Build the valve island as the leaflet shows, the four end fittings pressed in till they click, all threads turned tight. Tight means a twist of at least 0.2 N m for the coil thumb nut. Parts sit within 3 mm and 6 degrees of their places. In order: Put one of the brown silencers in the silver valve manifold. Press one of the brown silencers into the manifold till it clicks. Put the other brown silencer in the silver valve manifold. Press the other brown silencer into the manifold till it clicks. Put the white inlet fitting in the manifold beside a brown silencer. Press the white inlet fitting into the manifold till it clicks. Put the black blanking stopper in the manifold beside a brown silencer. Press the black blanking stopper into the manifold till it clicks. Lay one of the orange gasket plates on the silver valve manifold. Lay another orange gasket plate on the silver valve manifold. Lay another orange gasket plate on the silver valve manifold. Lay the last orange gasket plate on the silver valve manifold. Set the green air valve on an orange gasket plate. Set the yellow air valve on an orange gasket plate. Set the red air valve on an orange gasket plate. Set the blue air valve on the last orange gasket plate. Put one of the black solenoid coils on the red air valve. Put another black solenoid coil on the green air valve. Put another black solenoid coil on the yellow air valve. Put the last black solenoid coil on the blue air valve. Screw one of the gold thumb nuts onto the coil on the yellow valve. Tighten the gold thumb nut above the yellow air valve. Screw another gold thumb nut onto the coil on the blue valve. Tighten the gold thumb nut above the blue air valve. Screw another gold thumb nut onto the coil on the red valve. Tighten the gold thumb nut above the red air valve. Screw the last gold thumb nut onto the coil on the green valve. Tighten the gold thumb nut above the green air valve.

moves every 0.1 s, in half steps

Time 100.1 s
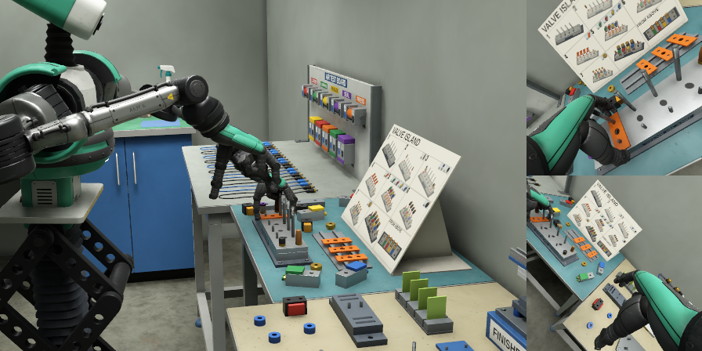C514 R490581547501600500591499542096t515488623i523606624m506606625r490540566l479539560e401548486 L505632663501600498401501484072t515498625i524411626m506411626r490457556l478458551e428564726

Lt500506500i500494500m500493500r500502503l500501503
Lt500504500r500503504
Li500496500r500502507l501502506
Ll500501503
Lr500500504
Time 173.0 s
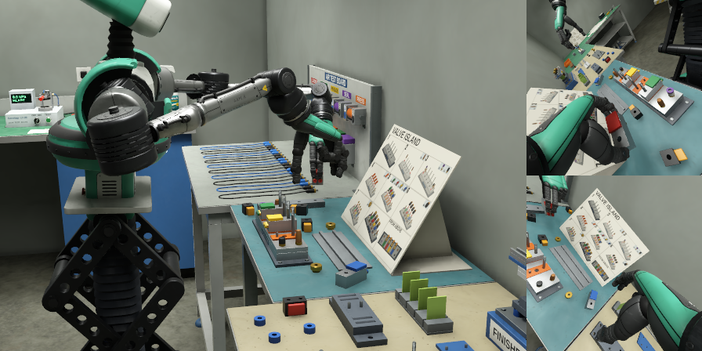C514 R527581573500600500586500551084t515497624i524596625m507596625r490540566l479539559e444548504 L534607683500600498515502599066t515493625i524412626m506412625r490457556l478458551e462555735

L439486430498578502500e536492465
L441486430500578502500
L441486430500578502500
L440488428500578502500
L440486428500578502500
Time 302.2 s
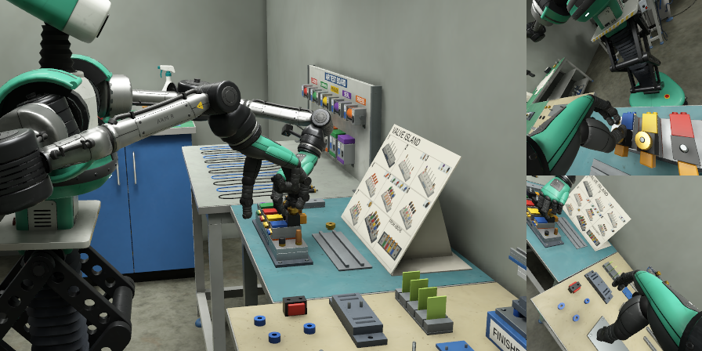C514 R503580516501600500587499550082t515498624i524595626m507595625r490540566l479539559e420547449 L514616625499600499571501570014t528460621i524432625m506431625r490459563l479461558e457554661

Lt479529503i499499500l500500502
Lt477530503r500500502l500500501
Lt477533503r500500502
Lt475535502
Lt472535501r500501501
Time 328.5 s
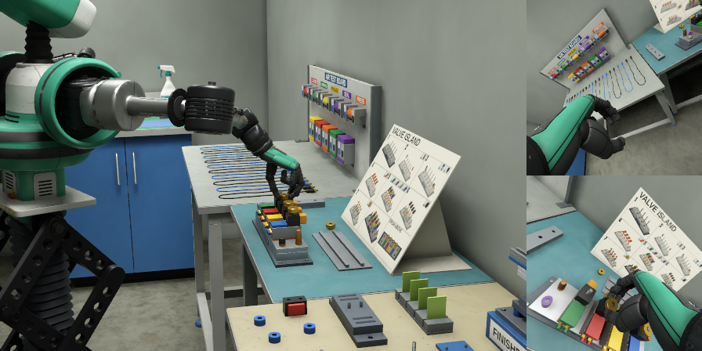C514 R511615653500600500598500519016t516530624i524561625m506563624r490543556l478542551e474546565 L392581754500600500406500465030t515475624i524431625m506430625r490459566l479461559e286546733

hold
R504500499t501511497i499495498m500496498
R506498499t501500500i501500500m501500500
R508498500500500500500t500499500i500501500m500501500
R512498501t500499500i500502500m500502500
R514498503t499500499i499503500m500503500
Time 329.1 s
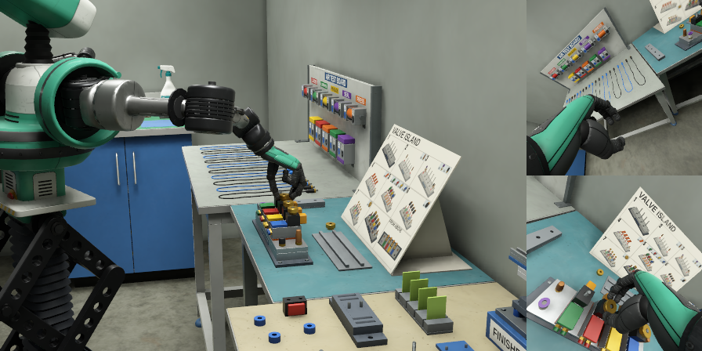C514 R512615653500600500598500518024t517524625i524562625m506564624r490543556l478542551e474546565 L392581754500600500406500465030t515475624i524431625m506430625r490459566l479461559e286546733

R513496505t499501499i500503500m500504500
R514496513t499499499i500508500m500506500r500498504l500499503
R515498524t498501499i500507500m500505501r500499504
R521498525r500498507l501498506
R526498520t501507499l500499503
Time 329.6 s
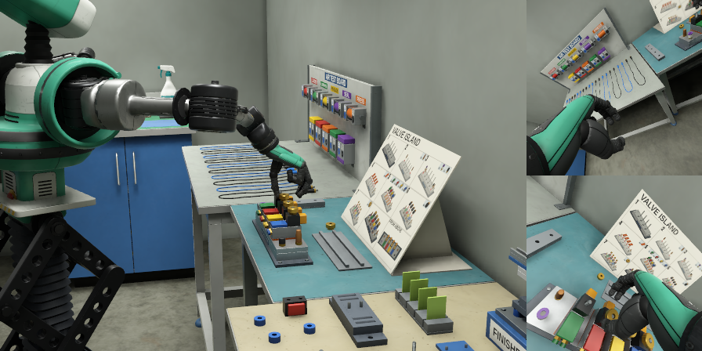C514 R515614657500600500598500518042t515513625i524571625m506570625r490541561l478540556e476546569 L392581754500600500406500465030t515475624i524431625m506430625r490459566l479461559e286546733

R532498505t501510499m500501500r500500504l500500503
R533500491t499513499r500500502l500500502
R525500477t496513499r500500502
R515502468t493511499
R502502464t489509499r500500502l501500501
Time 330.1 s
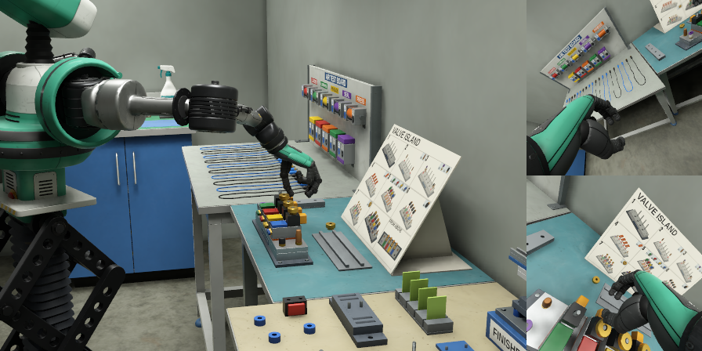C514 R521614655500600500598500518028t521528624i524571625m506571625r490541565l478540558e475546568 L392581755500600500406500465030t515475624i524431625m506430625r490459566l479461559e286546733

R486502468t490501499
R473502482t493497500
R470500498t500493501l500499501
R473500513t503494501r500499500e503490507
R481500522t505494501e507490516
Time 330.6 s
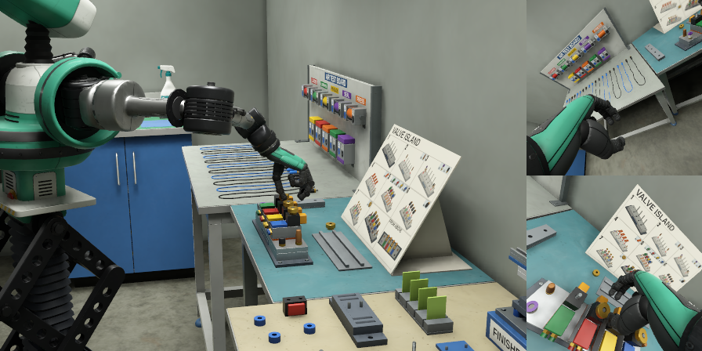C514 R515615651500600500598500518031t509525623i524571625m506571625r490540566l479539560e474546564 L392581754500600500406500465030t515475624i524431625m506430625r490459566l479461559e286546733

R489498530t506494501e511494527
R499498535t509497501e512500531
R516498532t510501501e510500529
R528498522t509506500
R532500505t506509500
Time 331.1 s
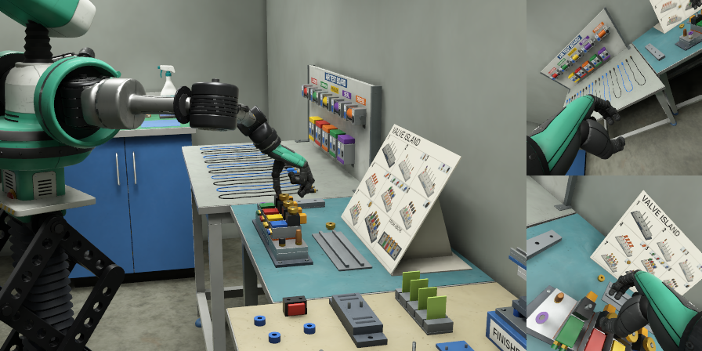C514 R516615657500600500598500519041t518515625i524571625m506571625r490540566l479539560e476545570 L392581754500600500406500465030t515475624i524431625m506430625r490459566l479461559e286545733

R531500490t502510499
R523500476t498508499
R513500470t495506499
R499500467t492503500
R485502472t490498501
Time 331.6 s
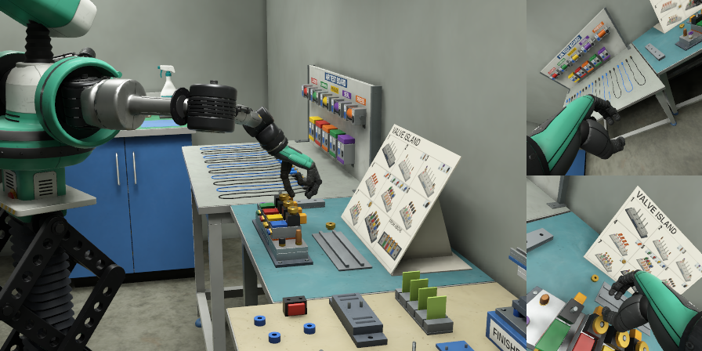C514 R520614652500600500598500518024t521532623i524571625m506571625r490540566l479539560e475546567 L392581754500600500406500465030t515475624i524431625m506430625r490459566l479461559e286545733

R476502480t490493501
R469502493t492489502
R469502510t495487502
R475502523t499487502
R487500532t502490501
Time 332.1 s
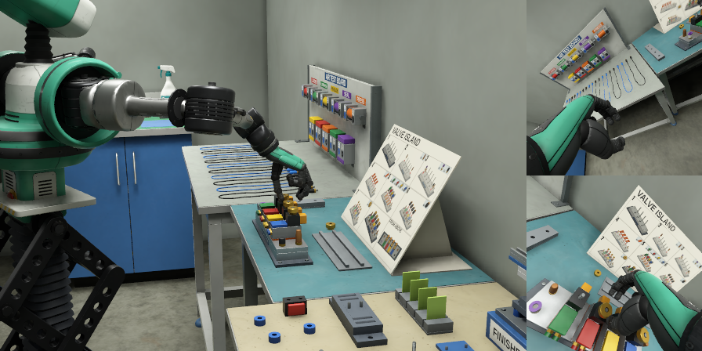C514 R514615653500600500598500518036t507520624i524571625m506571625r490540566l479539560e474546565 L392581754500600500406500465030t515475624i524431625m506430625r490459566l479461559e286545733

R501500533t506494501
R515500528t508499500
R525500518t508504500
R532498505t507508500
R532498493t504512499
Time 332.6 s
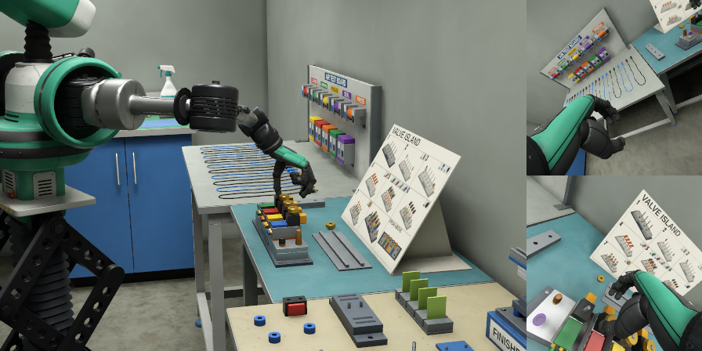C514 R517615657500600500598500519046t517509625i524571625m506571625r490540566l479539560e476546570 L392581754500600500406500465030t515475624i524431625m506430625r490459566l479461559e286545733

R527500479t500515499
R517500469t496517498
R504500464t492515498
R495502466t490515499
R487502473t485513499
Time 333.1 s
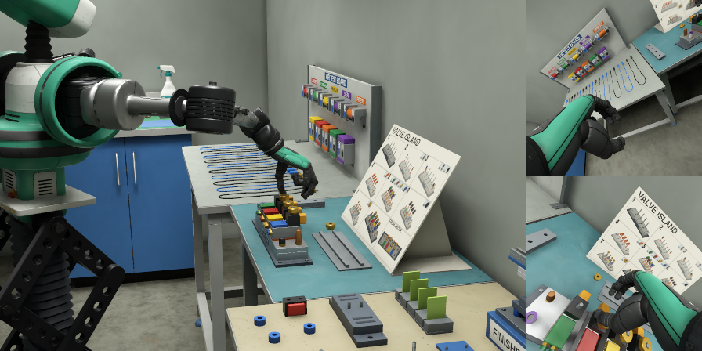C514 R518615654500600501598500518033t533523624i524571625m506571625r490540566l479539560e475547566 L392581755500600500406500465030t515475624i524431625m506430625r490459566l479461559e286545733

R482502480t482510499e495492487
R482502490t479506499
R486502499t476501500
R490500498t475496500
Rt475493500
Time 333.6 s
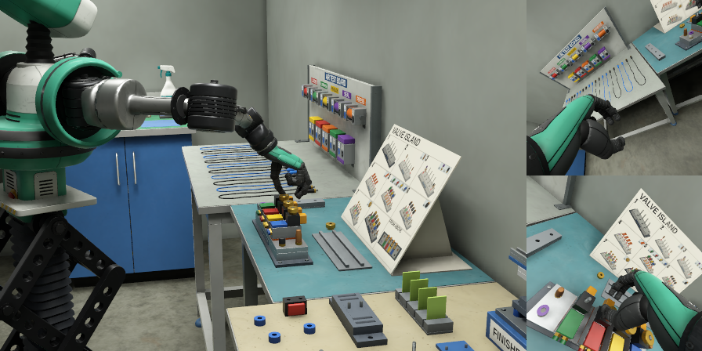C514 R514615655500600501598500518022t526534622i524571625m506571625r490540566l479539560e475546567 L392581755500600500406500465030t515475624i524431625m506430625r490459566l479461559e286545733

Rt472491499
Rt472492498
Rt476498497
R507502497t491502498
R507502514t512500502
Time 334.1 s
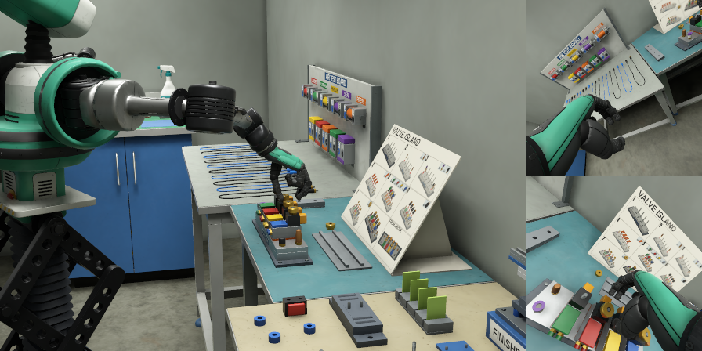C514 R514615653500600500598500518034t496522621i524571625m506571625r490540566l479539560e474546566 L393580753500600500406500465030t515475624i524431625m506430625r490459566l479461559e287545733

R507500526t518500503
R515498526t516500503
R522498519t517504502
R531498509t518511501
R535500497t515518499
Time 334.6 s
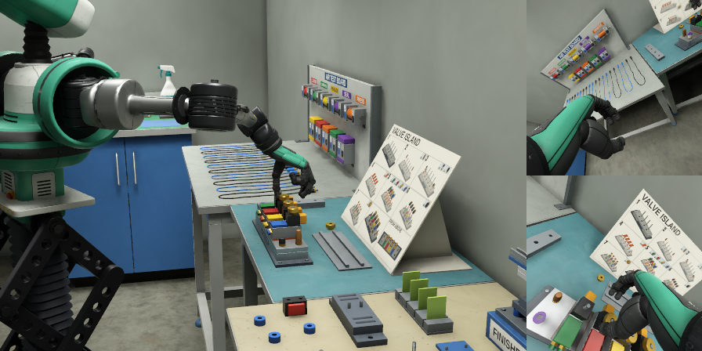C514 R517615657499600500598501519049t515507625i524571625m506571625r490540566l479539560e476546570 L391580754500600500406501465030t515475624i524431625m506430625r490459566l479461559e286545733

R530502482t508523498
R519502469t500520497
R499500465t497512498
R484500470t494504500
R473500484t493499501
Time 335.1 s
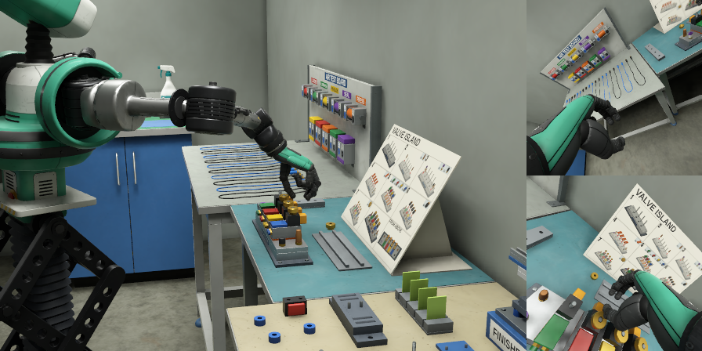C514 R520615651500600500598500519020t523536621i524571625m506571625r490540566l479539560e474546565 L392581754500600500406500465030t515475624i524431625m506430625r490459566l479461559e286545733

R470500498t492493502
R471502512t493487503
R472502518t496483504
R468502516t500479504
R463500509500490502500t504475505
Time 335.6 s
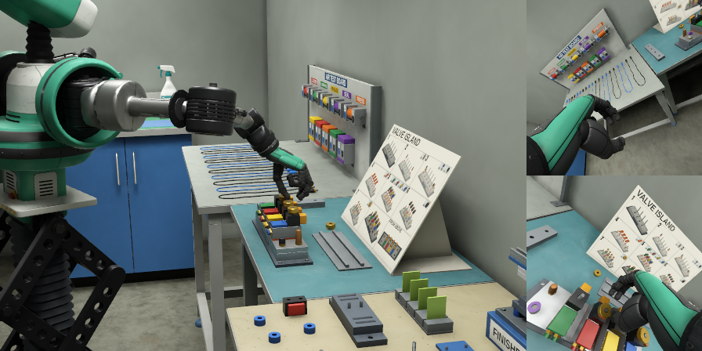C514 R514615652500600500598500518025t506531622i524571625m506571625r490540566l479539560e474546565 L393581754500600500406500465030t515475624i524431625m506430625r490459566l479461559e287545733

R470496508500456502500t509474504
R489490506500424500500t509487501
R500490500500406500500t503502500e474494449
R502492498500404500500t500508500e479494463
R502494498502408500500t499509500e488494479
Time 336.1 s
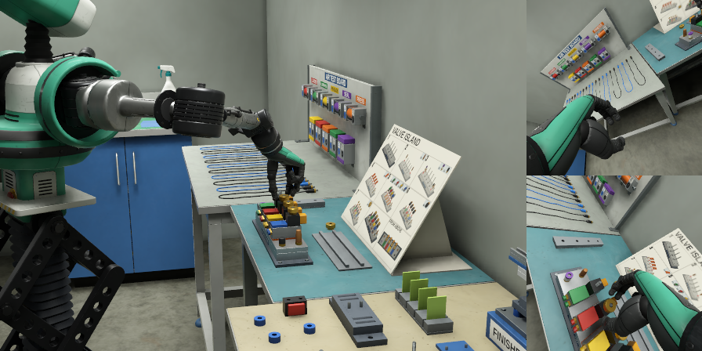C514 R511613653500600499565501576037t516519625i524571625m506571625r490540566l479539560e470546556 L392580754500600500406500465030t515475624i524431625m506430625r490459566l479461559e286545733

R502496500502414500500
R502498502502418500500
R502500502500418500500
R500506500500416500500
R500508500502408500500
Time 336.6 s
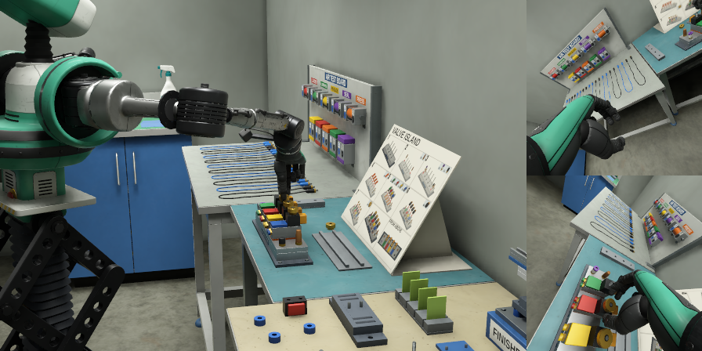C514 R511614653500600499499501600034t515522625i524571625m506571625r490540566l479539560e471546559 L392581754500600500406500465030t515475624i524431625m506430625r490459566l479461559e286545733

R498510502502410500500
R497506503504440501500
hold
hold
hold
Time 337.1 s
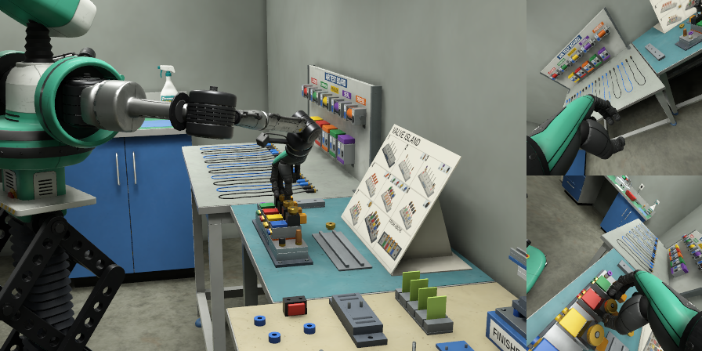C514 R511615653499600501465499594034t515522625i524571625m506571625r490540566l479539560e474548566 L392581754500600500406500465030t515475624i524431625m506430625r490459566l479461559e286545733

hold
hold
R502498500498506500500
R503492497498538500500
R501488494498574500500e476484448
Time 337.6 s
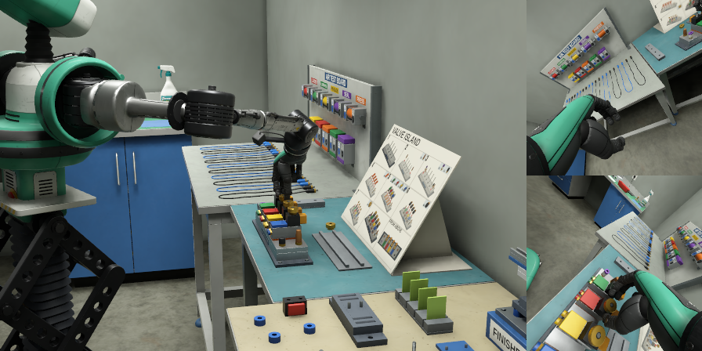C514 R511615653500600499481501598034t515522625i524571625m506571625r490540566l479539560e474548564 L392581754500600500406500465030t515475624i524431625m506430625r490459566l479461559e286545733

R499486494500590498500e473480443
R498488498502588498500
R498494500502584500500
R502496502500584500500
R502500500500586500500
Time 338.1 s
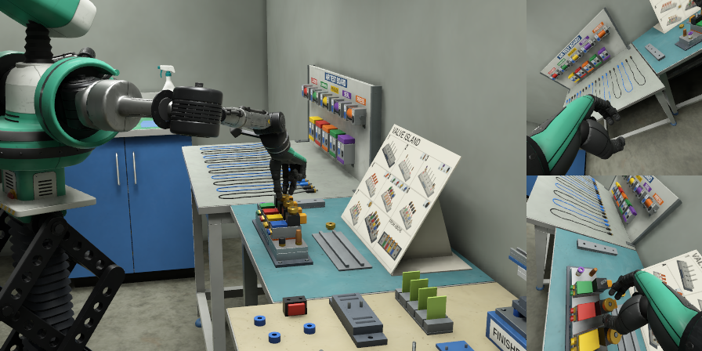C514 R511613652500600499552501585034t515522625i524571625m506571625r490540566l479539560e469545555 L392581754500600500406500465030t515475624i524431625m506430625r490459566l479461559e286545733

R502502500500590500500
R502506498500596498500
R502508500500600498500
R505510497500592498500e527498555
R517506485500560500500e516494532
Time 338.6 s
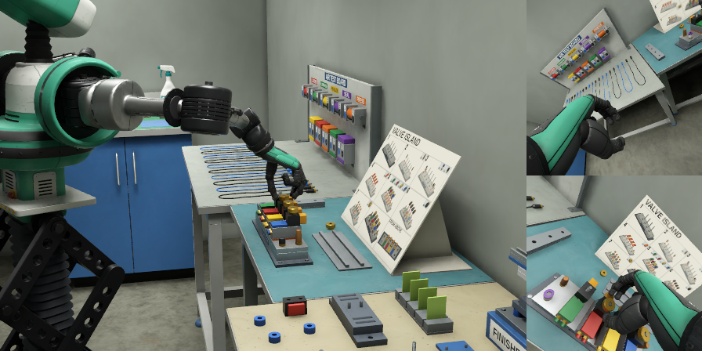C514 R512614652500600501597500523034t515522625i524571625m506571625r490540566l479539560e473546562 L392581754500600500406500465030t515475624i524431625m506430625r490459566l479461559e286545733

R528504475
R526502483
R514498503
R498500518
R488500526
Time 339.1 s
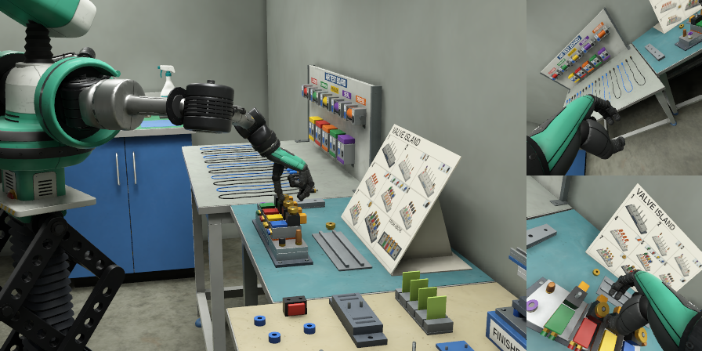C514 R515615651500600500598500518034t512522625i524571625m506571625r490540566l479539560e474545564 L392580754500600500406500465030t515475624i524431625m506430625r490459566l479461559e286545733

R491500531
R501500533t505501500
R516500528t507504499
R528498520t508508499
R534500505t507512499
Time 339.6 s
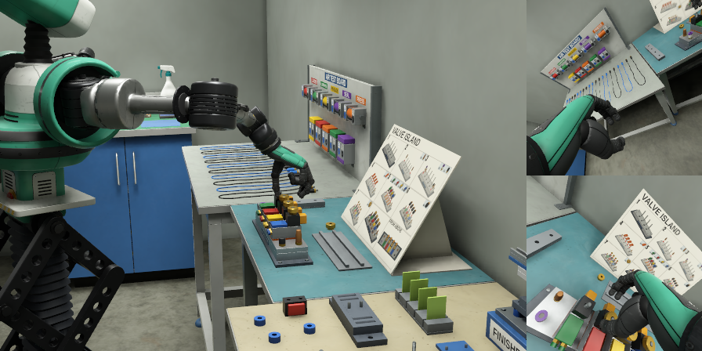C514 R517615657499600500598501519043t518513625i524571625m506571625r490540566l479539560e476545570 L392581754500600500406500465030t515475624i524431625m506430625r490459566l479461559e286545733

R533500489t502516498
R526502475t498515498
R513502466t493510498
R497502465t492504499
R483500474t494499500
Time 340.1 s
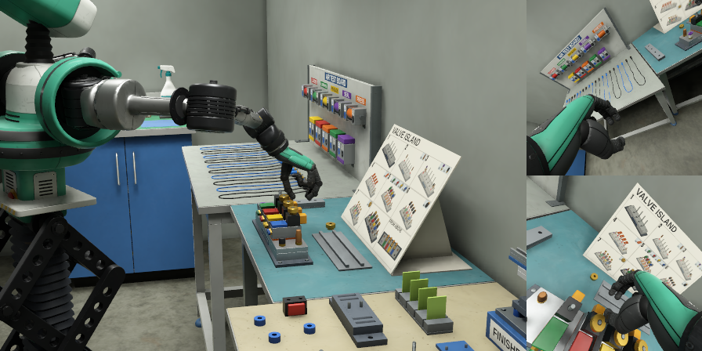C514 R520615651500600500598500518026t516530622i524571625m506571625r490540566l479539560e475545566 L392581754500600500406500465030t515475624i524431625m506430625r490459566l479461559e286545733

R474498486t497496501
R472498498t499493502
R475500513t501492502
R477500520t502493502
R474500515t504494501
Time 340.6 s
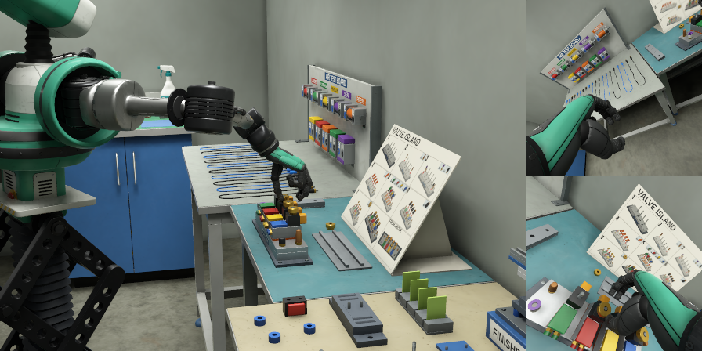C514 R515615651500600500598500518033t510523624i524571625m506571625r490540566l479539560e474546565 L392581754500600500406500465030t515475624i524431625m506430625r490459566l479461559e286545733

R474498507500490500500t506497501
R484494501500454500500t505499500e484496468
R494492501500418500500t501502500e474496447
R500488498500404500500t499502499e474494449
R500490498500406500500
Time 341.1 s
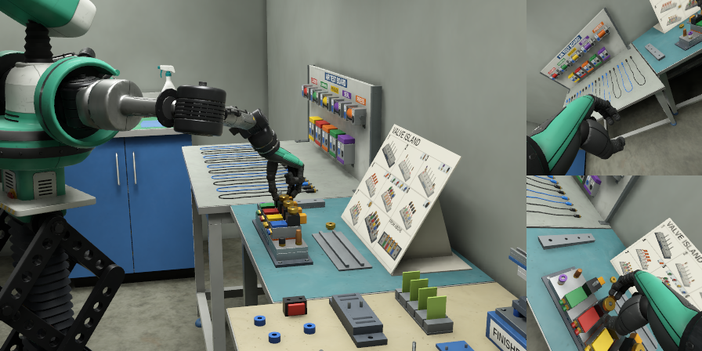C514 R511614652500600499575501566034t516522624i524571625m506571625r490540566l479539560e470545557 L392581754500600500406500465030t515475624i524431625m506430625r490459566l479461559e286545733

R502492500502410500500t499501500
R502496502502414500500
R502498500502416500500
R502498502502416500500
R502498500502414500500
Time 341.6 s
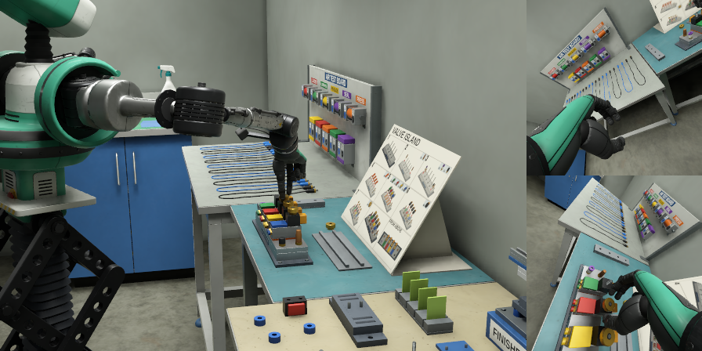C514 R511613652500600499511501599034t515522625i524571625m506571625r490540566l479539560e470545557 L392581754500600500406500465030t515475624i524431625m506430625r490459566l479461559e286545733

R500500502500406500500
R498506502500398500500
R498510502500392500500e533508585
R498512502500392500500e530508597
R498506502500418500500e520504578
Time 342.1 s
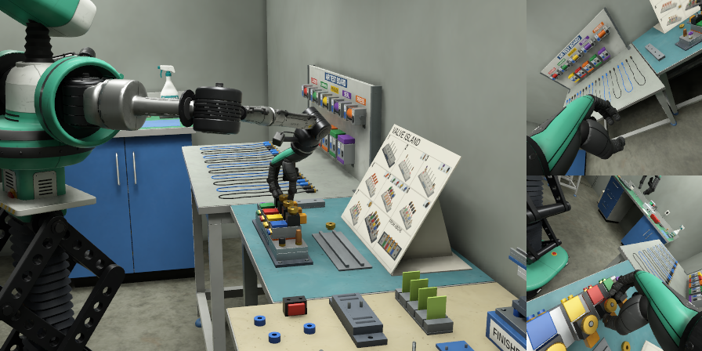C514 R511614652500600500437500578034t515522625i524571625m506571625r490540566l479539560e477548574 L392581754500600500406500465030t515475624i524431625m506430625r490459566l479461559e286545733

R498504500500458500500
R498500498500488500500
hold
hold
hold
